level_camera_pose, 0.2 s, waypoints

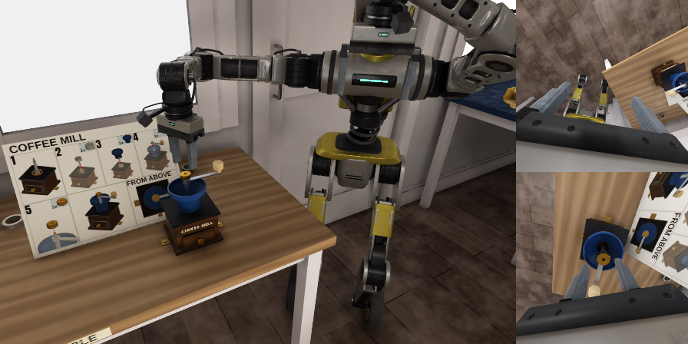R -183 399 739, 0 100 0, -82 0 57, 46. L 227 196 656, 0 100 0, -97 0 24, 110. Base. Camera 637, 0 50 86, 100 0 0
R454600435500600500418500557046 L557549414500600500403500524110 B500500500

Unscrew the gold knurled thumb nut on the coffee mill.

R453607435500600500424500565046 B499500500
